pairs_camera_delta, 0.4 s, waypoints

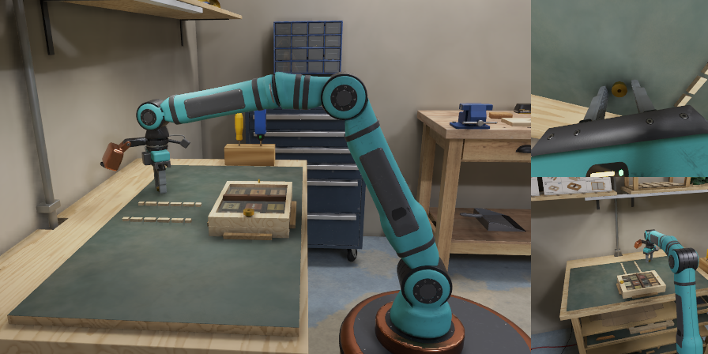R -323 30 1388, 1 95 30, 44 26 -86, 42. Base. Camera 466, -1 -96 -29

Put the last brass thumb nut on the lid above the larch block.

position x=+0 y=+0 z=+0 grip=-28
